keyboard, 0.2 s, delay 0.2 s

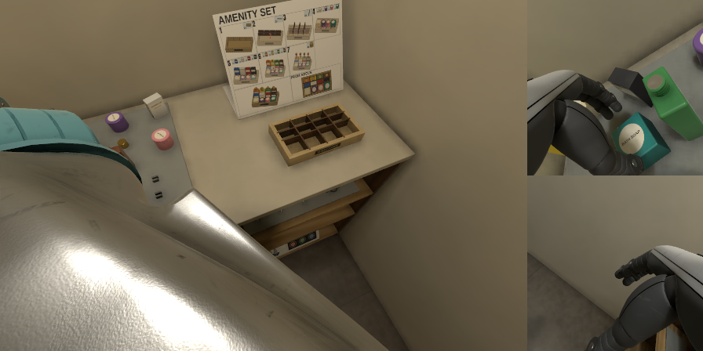R 305 738 -205, 0 100 0, 93 0 36, 96, tips 15 -12 123, 21 106 124, 4 106 125. L -575 492 403, 0 100 0, 66 0 -75, 61, tips 15 -9 124, 24 -85 125, 7 -85 125. Base. Head 40 58. Camera 1419, 0 85 53, 100 0 0

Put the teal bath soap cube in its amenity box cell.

L> f7 x13 thumb 0 -2 0 index 0 3 0 middle 0 3 0
